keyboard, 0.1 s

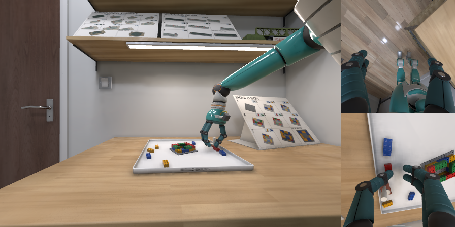R 178 128 490, -18 98 -3, -97 -18 -15, 20, tips 0 -19 145, 12 18 147, -12 18 146. L -377 -58 59, 0 100 0, 70 0 72, 126, tips 0 75 145, 12 -74 147, -12 -74 147. Base. Head -46 0. Camera 162, 0 0 100, 100 0 0

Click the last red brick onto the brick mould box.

R> a3 w1
